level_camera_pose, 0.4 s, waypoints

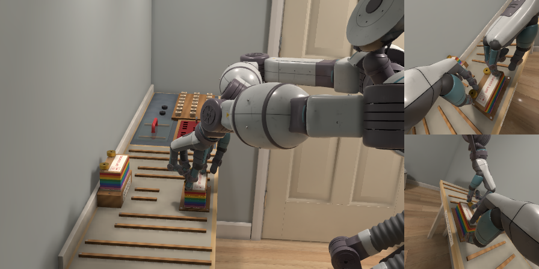R 46 612 1370, -14 96 -24, -59 -28 -75, 16, tips 22 32 153, 23 84 155, 9 54 93. L -12 601 1259, 1 100 3, 79 2 -61, 0, tips 6 -44 153, 39 -71 155, 8 -55 97. Base. Camera 681, 2 35 94, 100 -4 0
R511653593486596476441472425016t500500500i500500500m500500500 L497650565501600503579502439000t500500500i500500500m500500500 B500500500

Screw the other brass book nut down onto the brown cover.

R511654593487596477440473425016i500498500 L497650565501600504579501439012t510511500i492490499m501500498
